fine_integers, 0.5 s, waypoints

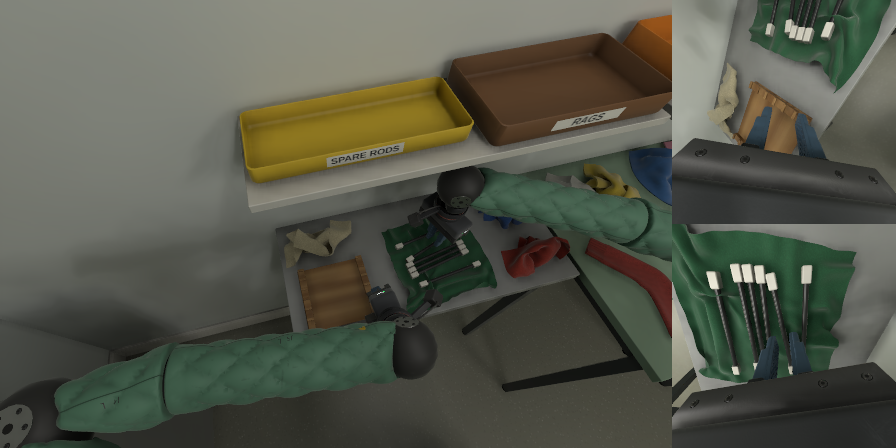R 747 -97 46, -1 0 -100, 93 38 -1, 17. L 615 87 73, 62 -5 -79, -78 -21 -59, 34. Base. Camera 417 211 748, 52 -9 -85, -21 -98 -3
74709,-9713,4646,-17514,-26012,45,1700,61455,8740,7338,-20603,16845,-7541,3409,0,0,0

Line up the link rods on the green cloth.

74629,-9678,1676,-17554,-26020,-29,1700,61471,8736,7379,-20602,16844,-7543,3408,-5,0,1
